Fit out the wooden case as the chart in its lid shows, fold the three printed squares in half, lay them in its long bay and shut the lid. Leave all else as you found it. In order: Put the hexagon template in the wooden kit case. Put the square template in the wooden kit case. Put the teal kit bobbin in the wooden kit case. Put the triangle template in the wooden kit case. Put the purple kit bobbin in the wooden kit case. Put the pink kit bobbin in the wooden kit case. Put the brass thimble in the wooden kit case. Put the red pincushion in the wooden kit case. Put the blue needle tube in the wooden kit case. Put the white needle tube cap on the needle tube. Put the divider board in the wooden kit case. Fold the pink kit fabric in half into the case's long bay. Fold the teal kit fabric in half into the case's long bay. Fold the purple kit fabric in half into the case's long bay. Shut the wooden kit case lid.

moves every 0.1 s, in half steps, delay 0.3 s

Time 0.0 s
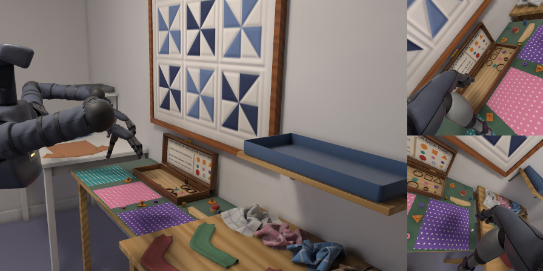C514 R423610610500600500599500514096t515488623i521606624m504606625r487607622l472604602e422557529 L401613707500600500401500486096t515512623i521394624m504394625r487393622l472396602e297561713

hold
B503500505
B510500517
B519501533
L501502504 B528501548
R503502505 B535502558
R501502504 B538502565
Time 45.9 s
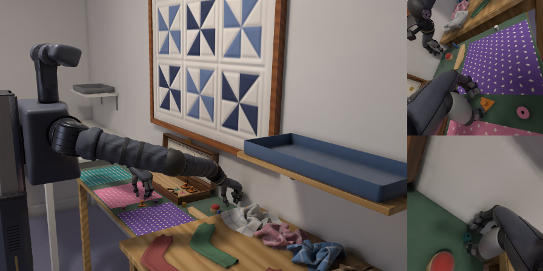C514 R532671640511599507584487553027t515526625i523568625m506568625r490540566l479539560e473600555 L433669654500600500411500545028t515475624i524431625m506431625r490460566l479461560e351621718

R500502502499518504500 L500508500
R502504502499522504500 L500510500
R502504502497524504500 L498510498
R502504502497526506500 L498510498
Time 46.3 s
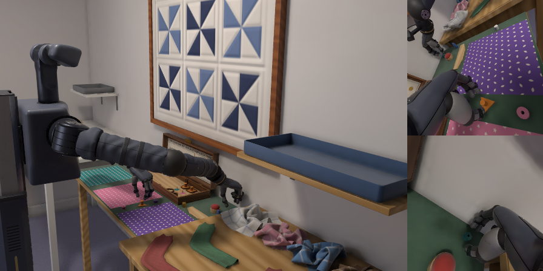C514 R532671640511599506586488549037t515521625i523572625m506573626r490540566l479539560e473600555 L433669654500600500411500545028t515475624i524431625m506431625r490460566l479461560e351621718

R502504502499526506500 L500512500
R500504502499526506500 L500512500
R500504502497526504500 L500510500
R500506502497518504500 L500508500
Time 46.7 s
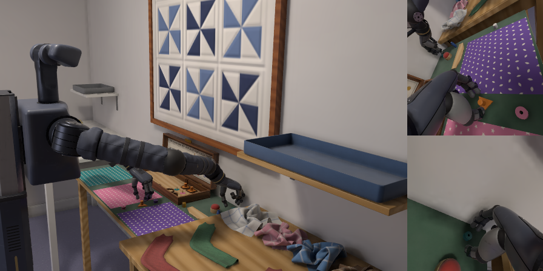C514 R532672641508600503595491531038t515520625i523573625m506573625r490540566l479539560e473601560 L433672653500600500411500545028t515475624i524431625m506431625r490460566l479461560e351622717

R500510502498512502500 L500508500
R502512500500510502500 L500508500
R500512500 L500508500
R500510500 L498506500
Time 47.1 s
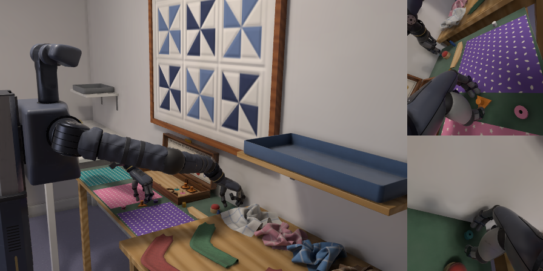C514 R532673641505600501599495516038t515520625i523573625m506574626r490540566l479539560e472602566 L433674653500600500411500545028t515475624i524431625m506431625r490460566l479461560e350623717

R500510500 L498504500
R502510500 L500504500
R502510500 L500506500
R500508502
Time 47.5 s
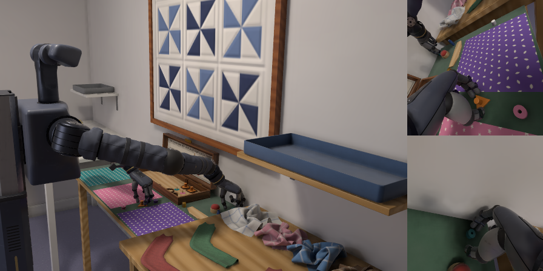C514 R532676641505600501599495513038t515520625i523573625m506574626r490540566l479539560e471603568 L433675653500600500411500545028t515475624i524431625m506431625r490460566l479461560e350624716

L500502500
R500500500 L500500500
hold
hold
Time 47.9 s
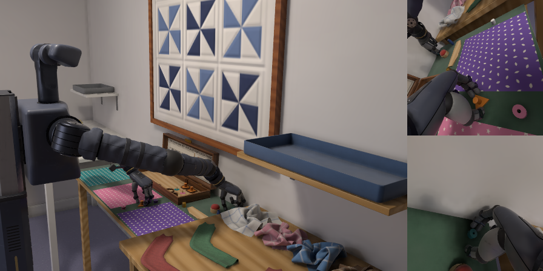C514 R532677641505600501599495513038t514520624i523573625m506574626r490540566l479539560e470604569 L432676653500600500411500545028t515475624i524431625m506431625r490460566l479461560e350624716

Rt501500500
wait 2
R498500500499502504500t500501500m500499500
R498500500498502508500t500506499i500498500m500497499r500500499l500500499 Lt500496500i500504500m500504500
R500500502499500506500t501510498i500496499m500495498r500500497l500500497 Lt500495500i500505500m500505500
Rt501511498i500495499m500495498 Lt500495500i500505500m500505500
Rt500499501i500498501m500498501r500500501l500500501 Lt500496500i500505500m500505500
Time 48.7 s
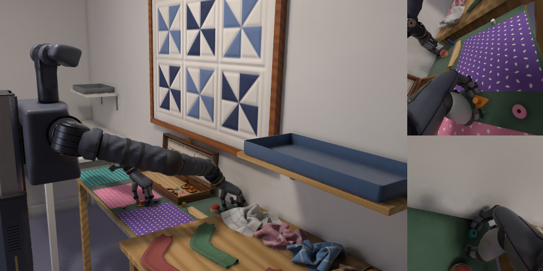C514 R532677641504600501599496513038t515521624i523573625m506574626r490540566l479539560e470604569 L433676653500600500411500545028t515475624i524431625m506432625r490460566l479461560e350624716

Rt499499502i500498501m500498502 Lt500496500i500505500m500505500
Rt499499501i500497500m500497501 Lt500496500i500505500m500505500
Rt500504500i500494500m500495500 Lt500496500i500506500m500505500
Rt500505500m500495500 Lt500496500i500506500m500505500
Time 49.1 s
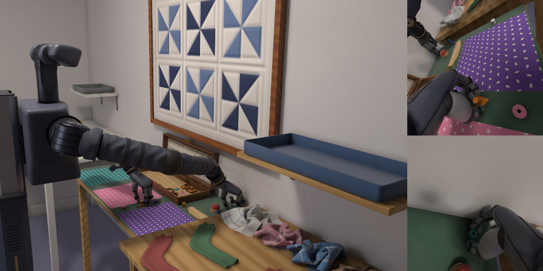C514 R532677641501600500599499512023t516531623i523569624m506568624r490540564l479539557e470604570 L433676653500600500411500545018t515470624i524437625m506437625r490460566l479461560e350624716

Ri500495500m500495500 Lt499500500i500501500m500506500
Rt500504500i500494500m500495500 Lt500496499i499502499m500502499
Rt500499500i500494500m500499500 Lt501490497i499504498m500502498r500499498l500500498
Rt500504499i500499499m500499499 Lt501491497i500503499m500501498r500500497l501500497
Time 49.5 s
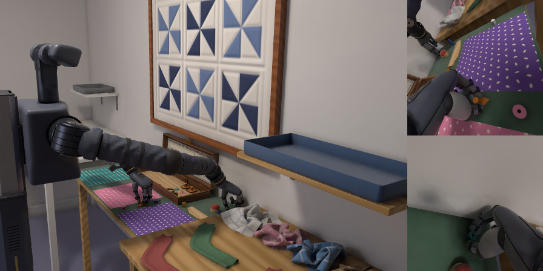C514 R532677641501600500599499512018t515531624i523564626m506564625r490540566l479539560e470604570 L433676653500600500411500545008t515466625i524443626m506443626r490460566l479461560e350624716

Rt501510497i500499498m500497498r500500498l500500498 Lm500503498r500500497
Rr500500497l501500497 Li499503499r500500497l501499497
Rt501507498i499498499r500500497 Lt500492498r500500497
Rt501507498i499496499m500496498r500500497l501501497 Lr500500497l500500498
